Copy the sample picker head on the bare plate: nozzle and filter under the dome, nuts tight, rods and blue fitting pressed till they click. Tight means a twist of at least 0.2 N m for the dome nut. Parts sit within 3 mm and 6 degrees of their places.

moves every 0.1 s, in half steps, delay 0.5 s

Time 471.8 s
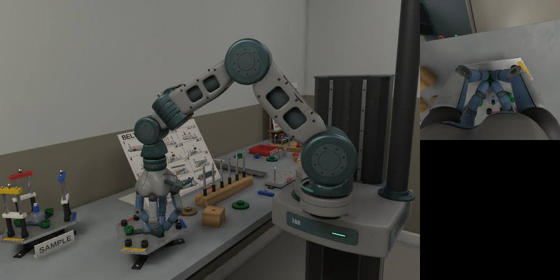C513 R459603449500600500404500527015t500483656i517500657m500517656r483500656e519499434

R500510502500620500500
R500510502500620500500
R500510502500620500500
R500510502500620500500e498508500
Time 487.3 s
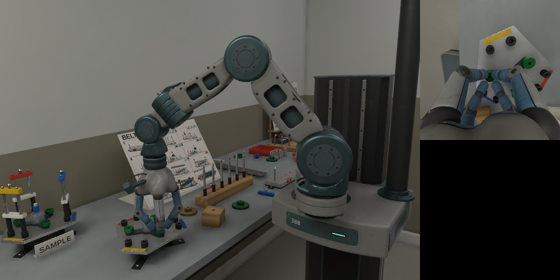C513 R460602450500600500457500590018t500482657i518500657m500518657r482500657e518498434

R500500500500382500500
R500500500500382500500e502504498
R500502500500384500500
R500502500500384500500
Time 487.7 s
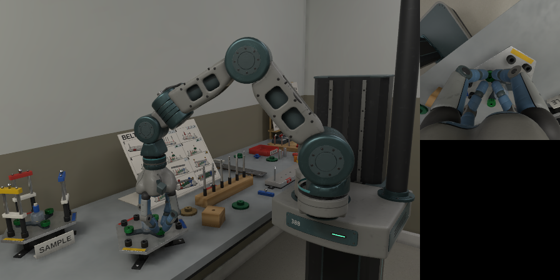C513 R460602449500600500404500526018t500482657i518500657m500518658r482500657e519499434

R500500500500382500500
R500500500500382500500
R500500500500382500500
R500500500502382500500
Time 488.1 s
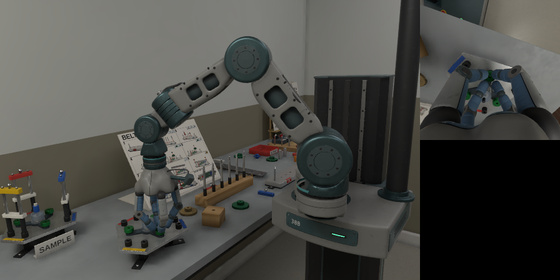C513 R459602450500600500417500444018t500482657i518500657m500518658r482500657e519499434

R500500500502390500500e501506496
R500510500500430500500
R502518500
R500516500
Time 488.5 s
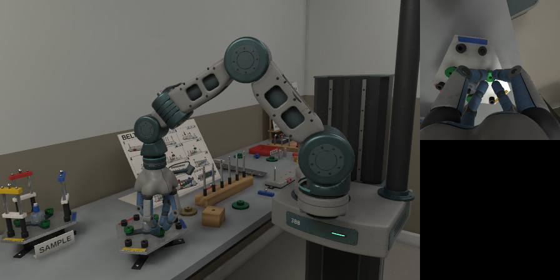C513 R460602450500600500489500401018t500482657i518500657m500518658r482500657e518498434

hold
hold
Rt500505498i492500497m500493497r508500497
hold
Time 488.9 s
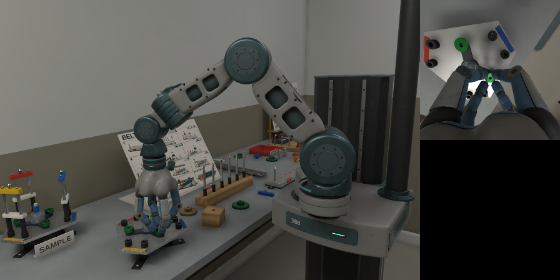C513 R459603450500600500550500414018t500482657i518500657m500518657r482500657e518499434

R500512500500526500500i493500497m500493497
R500512500500574500500
R500512500500608498500t500504498r506500497
R500512500500620498500
R500512500500622500500
R500512500500622500500
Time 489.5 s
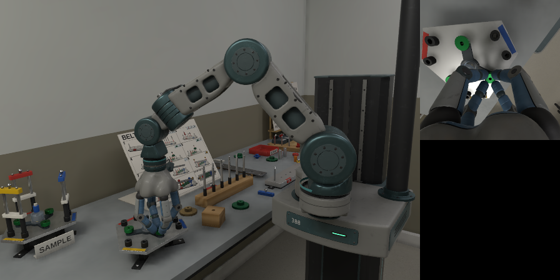C513 R459603450500600500549500413016t500482657i517500657m500517657r483500657e518499434

R500512500500622500500e498510498
R500512500500622498500
R500512500500622498500
R498512500500622500500
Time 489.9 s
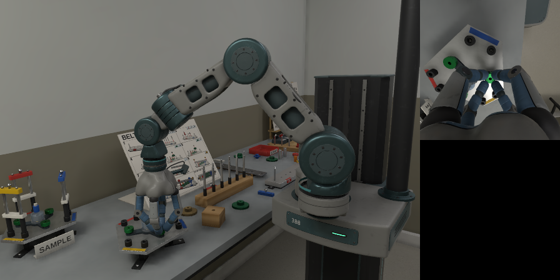C513 R459603450500600500476500403016t500483657i517500657m500517656r483500657e518499434

R500512500500622500500
R500512500500624500500
R500512502500624498500
R500514502500622500500
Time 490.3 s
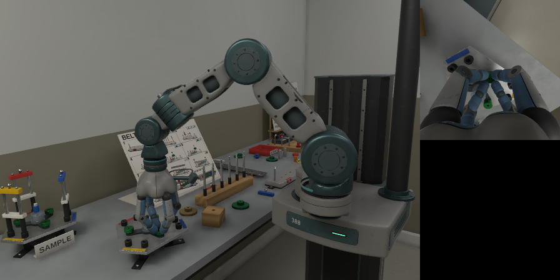C513 R460603450500600500410500456015t500483657i517500657m500517656r484500656e518499434

R500514500500622500500t500503499i495500498m500496498r504500498e498508500
R500514500500622500500i494500498m500495498r506500498e496510501
R500514500500622500500t500503499i493500497m500493497r507500497e496508501
R500516502500624500500e498506500
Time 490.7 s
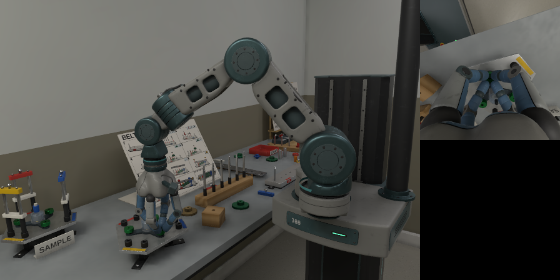C513 R459603450500600500409500541009t500485656i514500655m500513655r487500655e518499434

R500516500500598500500t500505498i491500495m500491495r509500495
R500516500500550500500i490500495m500490495r510500495
Rt500506497i489500494m500489494r512500494
Rt500507496i488500493m500488493r513500493
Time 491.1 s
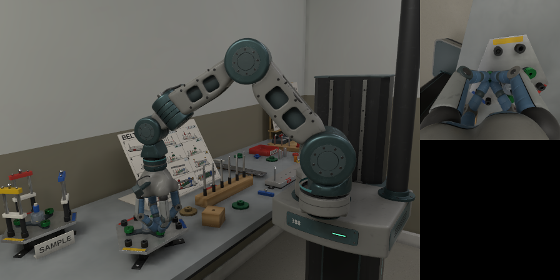C513 R459603450500600500473500596008t500486655i513500655m500513655r487500655e518499434

Rt500508496i486500492m500487492r514500492
R498516500500522498500t500509496i485500492m500486492r515500492
R500516500500554498500t500510495i484500491m500485491r516500491
R500516500500576500500i483500490m500484490r517500490
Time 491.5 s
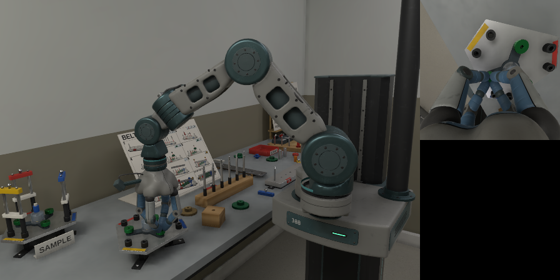C513 R460603450500600500526500597008t500486655i513500655m500513655r487500655e519499434

R500516500502584500500t500511494i482500489m500482489r518500489
R500514500502570500500i481500489m500481489r519500489
R498514500500538498500t500512494i480500488m500480488r520500488
Rt500513493i479500487m500479487r521500487
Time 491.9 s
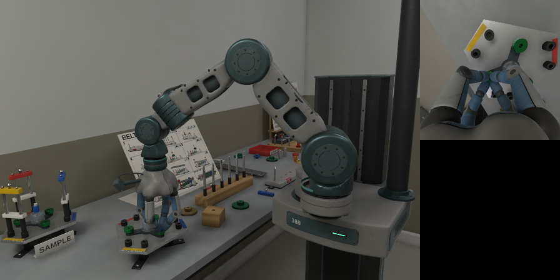C513 R460603450500600500536500593007t500486655i513500655m500513655r487500655e518499434

Rt500514492i478500486m500478486r522500486
Ri477500485m500477485r524500485
R500510500t500512493i480500487m500480487r521500487
R500500500t500503498i492500495m500492495r508500495
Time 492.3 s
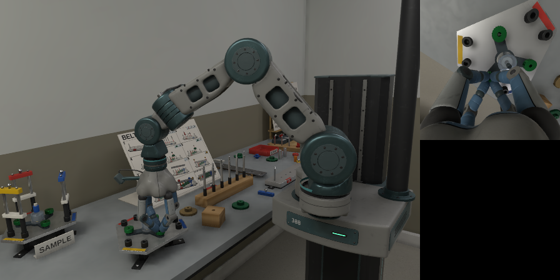C513 R460603450500600500575500566008t500486655i513500655m500513655r487500655e518499434

R501480506t500492502i507500501m500507501r493500501
R504454516500506500500t500488503i513500503m500513503r488500503
R514442536500508502500t500488503m500515504r486500504
R524452561500510500500i509500502m500509502r491500502
R529466585500514500500t500498500
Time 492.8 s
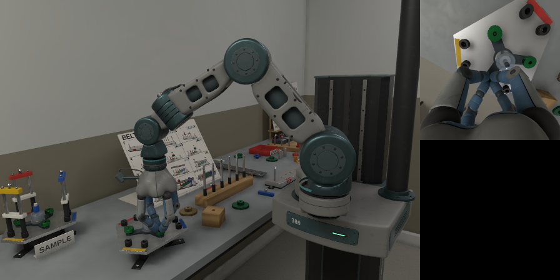C513 R460603450500600500576500565008t500486655i513500655m500513655r487500655e518499434

R533474598500516498500r499500500
R536480604500514498500
R538482603500514500500
R538482603502516500500e505500536
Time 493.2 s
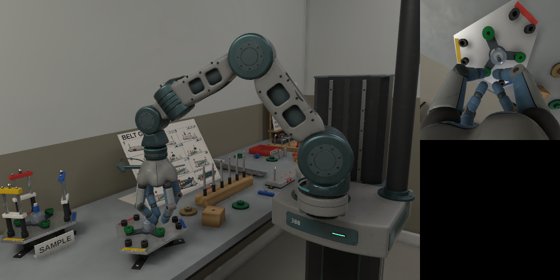C513 R461594455500600500579500562030t500475658i524500657m500524657r476500658e523495436

R538480603502516500500e502506538
R536480604500516498500
R536482606500514500500
R536482606500514500500
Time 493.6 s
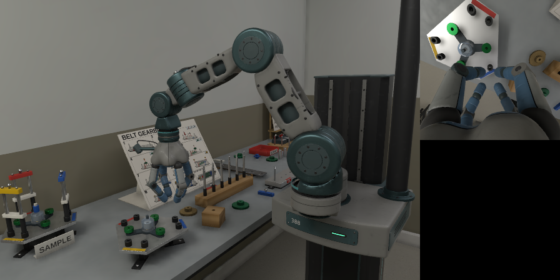C513 R468588476500600500585500553033t500474657i526500657m500526657r474500658e525493443

R538480603502516500500
R536482602502516500500
R535484598500514500500
R529486583500512500500
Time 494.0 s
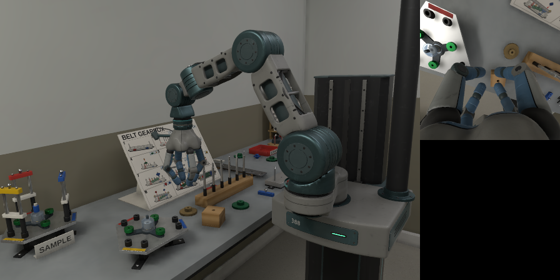C513 R476584498500600500590500543033t500474657i526500657m500526657r474500658e525494452

R519490558500508500500
R511494531
R506498513502502500500
hold
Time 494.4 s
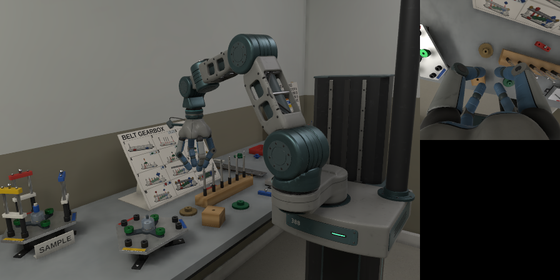C513 R484580520500600500595500532033t500474657i526500657m500526657r474500658e523495464

R500500500
hold
R498508500t500502499i497500499m500497499r504500499
R498522498t500507497i489500496m500489496r512500495
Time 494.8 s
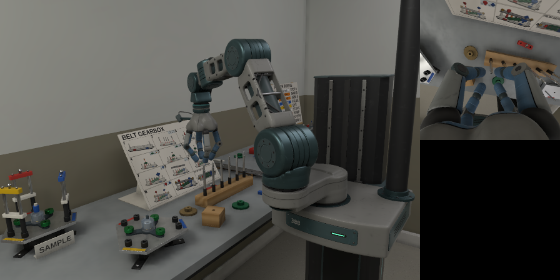C513 R488578531500600500596500528033t500474657i526500657m500526657r474500658e522496469

R498546498t500503499i496500498m500496498r505500498
R500574500t500507497i489500495m500489495r511500495e496526515
R500590500t500499501i500500501m500500501r500500501
R502594498500500500500t500504499i493500498m500493498r507500498
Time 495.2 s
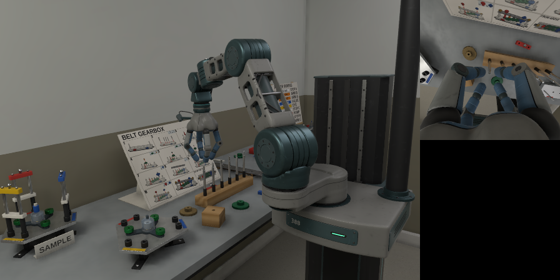C513 R488578531500600500596500527033t500474657i526500657m500526657r474500658e521496469

R500584500t500495503i507500504m500507504r493500504
R500568500t500496502r492500503
R500546500t500496502
R500526498
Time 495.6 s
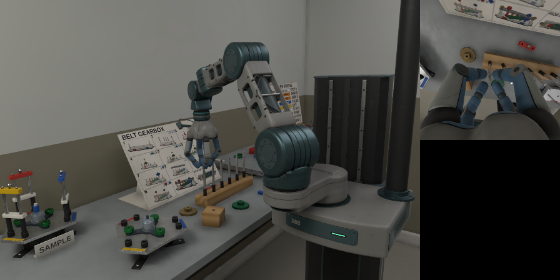C513 R488590531500600500596500527017t500481655i517500654m500517654r484500654e520501472

R500512500
hold
hold
hold
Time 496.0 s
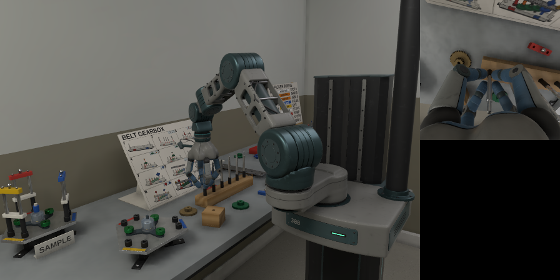C513 R488607531500600500596500527025t500477657i521500657m500521657r479500657e518506477

Rt500505500i495500500m500495500r504500500
hold
Rt500505500i495500500m500495500r505500500
Rt500505500i495500500m500495500r505500500
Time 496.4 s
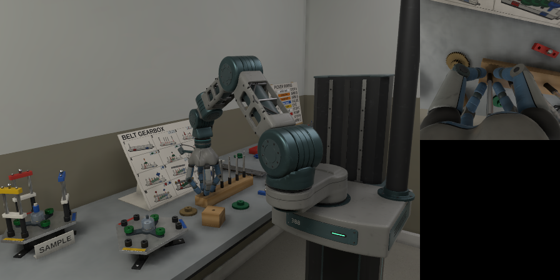C513 R488609531500600500596500527028t500476658i523500657m500523657r476500657e518506477

Rt500505500i495500500m500495500r505500500
Rt500505500i495500500m500495500r505500500
Rt500505500i495500500m500495500r505500500
Rt500500499i497500500m500499500r505500500
Rt500507496i490500495m500489494r509500495
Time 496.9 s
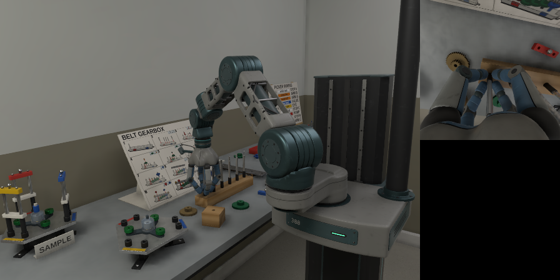C513 R488609531500600500596500527016t500482658i518500658m500517658r481500657e518506477

Rt500518489i474500482m500473482r525500483
Rt500528481i461500468m500460468r538500469
Rt500529479i459500464m500458464r540500466
Rt500528480
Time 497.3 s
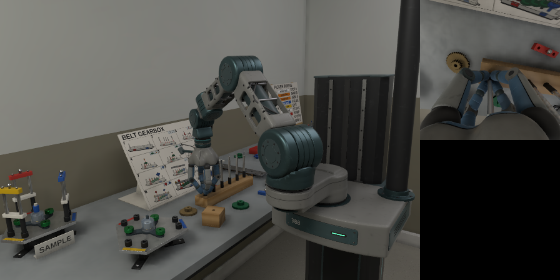C513 R488609531500600500596500527010t500486658i514500659m500515659r485500658e518506477

Rm500459465
Ri460500466
R500492500
R500482500
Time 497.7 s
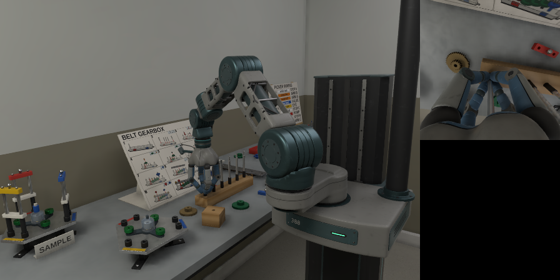C513 R488609531500600500596500527006t500488656i512500657m500513657r487500657e518506477

R500466500
R500448500
R500428498
R495418497
R483422484500498498500
R469436466500494498500
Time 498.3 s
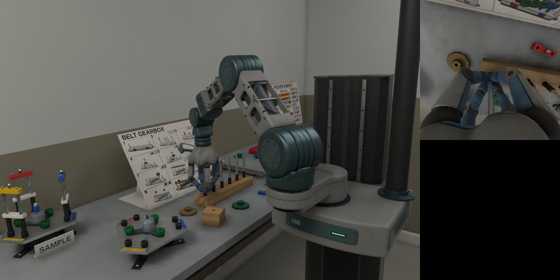C513 R488606531500600500596500527006t500488656i512500657m500513657r487500657e518505476

R449460443498492500500
R434482427498490500500
R427498418500488500500
R422500417500486500500e482508462
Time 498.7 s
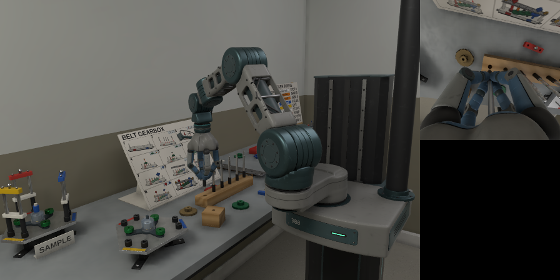C513 R487591530500600501596500527006t500488656i512500657m500513657r487500657e520499470

R422500415500486500500
R422500415500488500500
R422502415500488500500
R424502415498488500500
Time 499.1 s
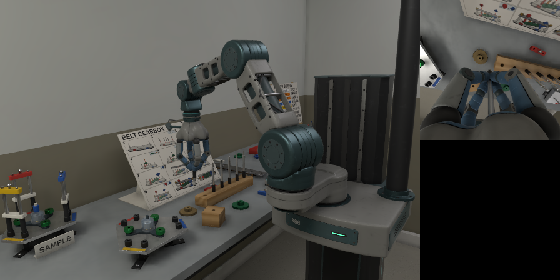C513 R476584517500600500594500534006t500488656i512500657m500513657r487500657e518497462

R424500417498488500500
R422500417500488502500t500527481i460500465
R422502417500486502500
R427502418500486502500
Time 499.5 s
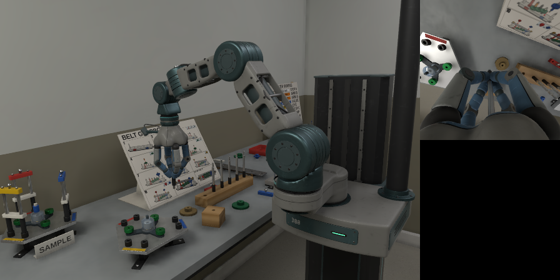C513 R459584499501600501591499542006t500488656i512500657m500513657r487500657e512499455

R439514432498490500500e463530481
R454526448498494500500
R471530470500496502500
R488526488
